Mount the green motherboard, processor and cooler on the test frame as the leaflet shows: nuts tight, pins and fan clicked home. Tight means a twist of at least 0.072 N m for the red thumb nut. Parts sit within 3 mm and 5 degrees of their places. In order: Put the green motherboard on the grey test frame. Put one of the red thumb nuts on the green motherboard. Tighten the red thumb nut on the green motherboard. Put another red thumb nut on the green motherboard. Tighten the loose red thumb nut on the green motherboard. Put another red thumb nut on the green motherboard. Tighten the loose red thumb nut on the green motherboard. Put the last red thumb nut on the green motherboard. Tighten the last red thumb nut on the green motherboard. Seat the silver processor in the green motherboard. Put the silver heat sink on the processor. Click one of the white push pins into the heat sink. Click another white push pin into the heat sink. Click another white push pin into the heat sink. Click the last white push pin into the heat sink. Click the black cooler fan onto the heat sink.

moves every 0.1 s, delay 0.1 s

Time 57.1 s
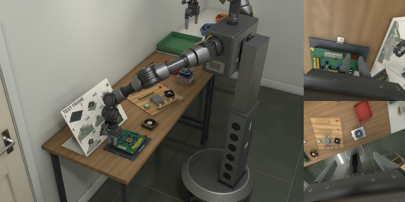C534 R567724815500600500561500579110e625630839 L442831643500600500415500553025e494727651

L515477534500500500504
L522487550500501500500
L526496561
R500500501 L528499566
L528500567500501500500
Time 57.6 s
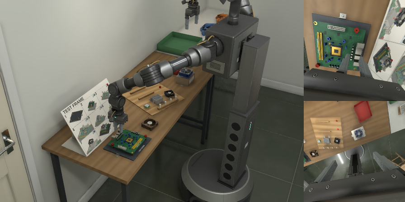C534 R567724815500600500561500579110e625630839 L453824667500600499416500554029e498719644

L529500569
L530500568501502499500
L530500568
L529500567
L528500567500501500500e479503539
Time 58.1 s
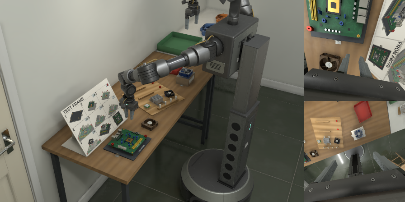C534 R567724815500600500561500579110e625630839 L466824696500600500417500556029e493721651

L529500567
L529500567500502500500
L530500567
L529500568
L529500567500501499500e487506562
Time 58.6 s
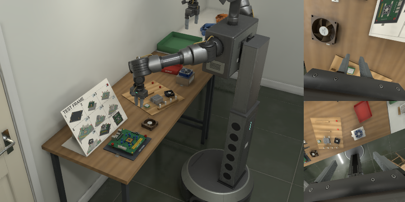C534 R567724815500600500561500579110e626630839 L482824731500600499418500557029e483725679

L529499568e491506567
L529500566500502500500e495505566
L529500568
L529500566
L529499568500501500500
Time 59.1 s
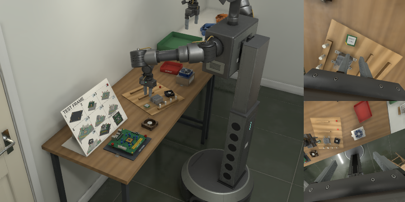C534 R567724815500600500561500579110e625631839 L495824760500600499419500559029e481727705

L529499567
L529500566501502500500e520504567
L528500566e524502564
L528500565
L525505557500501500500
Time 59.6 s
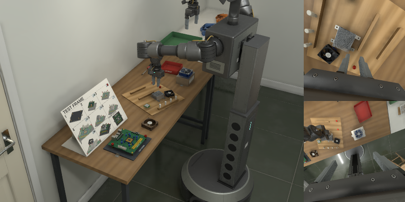C534 R567724815500600500561500579110e625630839 L509824792500600500420500560029e489730737

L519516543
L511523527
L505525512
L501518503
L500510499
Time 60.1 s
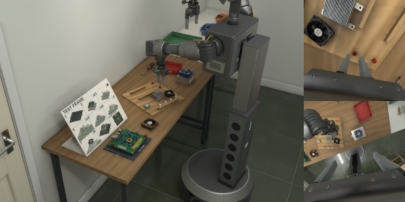C534 R567724815500600500561500579110e625630839 L517832808500600499421500561029e502736756

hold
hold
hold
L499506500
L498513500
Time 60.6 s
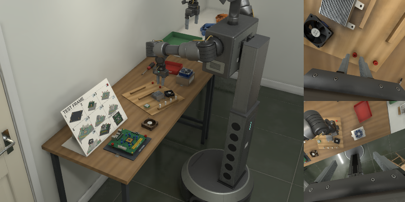C534 R567724815500600500561500579110e625630839 L517834807500600500421500561029e503738756

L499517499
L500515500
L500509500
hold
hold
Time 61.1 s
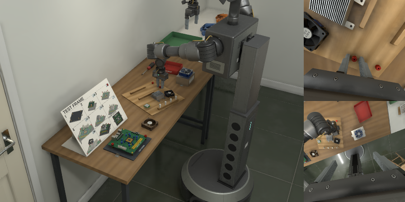C534 R567724815500600500561500579110e625630839 L516840807500600500421500561029e504741756

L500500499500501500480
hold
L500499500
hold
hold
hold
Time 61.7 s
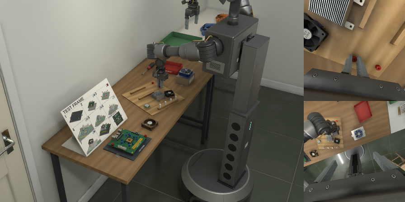C534 R567724815500600500561500579110e625630839 L516840807500600500421500562014e504741756

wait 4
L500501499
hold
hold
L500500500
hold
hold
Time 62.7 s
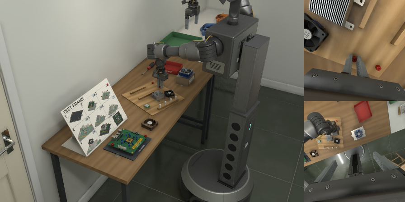C534 R567724815500600500561500579110e625630839 L516840807500600500421500562014e504741756

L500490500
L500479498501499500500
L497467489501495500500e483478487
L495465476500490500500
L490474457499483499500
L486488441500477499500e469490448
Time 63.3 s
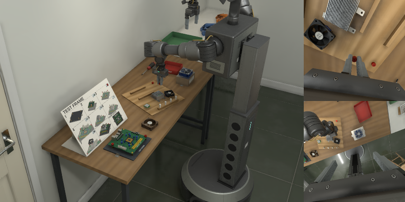C534 R567724815500600500561500579110e625630839 L515830803499600501418499557014e498735751

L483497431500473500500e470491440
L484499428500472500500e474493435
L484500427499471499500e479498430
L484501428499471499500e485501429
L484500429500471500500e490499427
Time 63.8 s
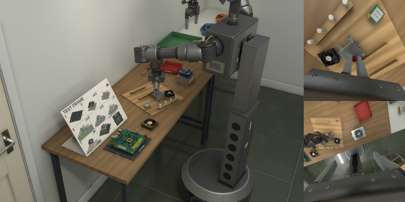C534 R567724815500600500561500579110e625630839 L507827772500600501401499517014e484731722

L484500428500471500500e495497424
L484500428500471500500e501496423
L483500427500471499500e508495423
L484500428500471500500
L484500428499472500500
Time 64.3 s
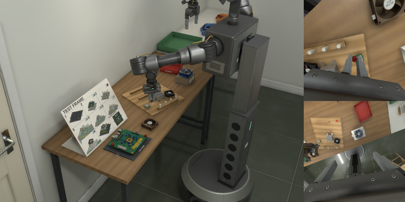C534 R567724815500600500561500579110e626630839 L499827738500600501405500469014e482730686

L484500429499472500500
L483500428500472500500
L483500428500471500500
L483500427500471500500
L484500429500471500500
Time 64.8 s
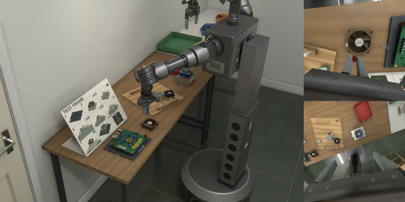C534 R567724815500600500561500579110e625630839 L489827700500600500434500425014e497724646

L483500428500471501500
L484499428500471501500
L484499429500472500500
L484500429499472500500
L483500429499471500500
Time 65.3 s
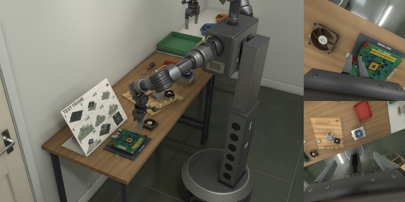C534 R567724815500600500561500579110e625630839 L480827665500600501476501403014e512718628

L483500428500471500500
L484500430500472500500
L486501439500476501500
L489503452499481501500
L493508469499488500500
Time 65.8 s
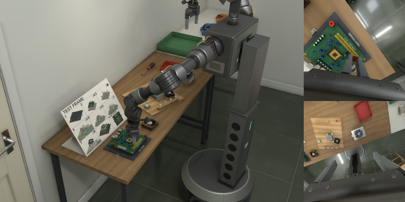C534 R567724815500600500561500579110e625630839 L473827635500600501518501402014e517716624

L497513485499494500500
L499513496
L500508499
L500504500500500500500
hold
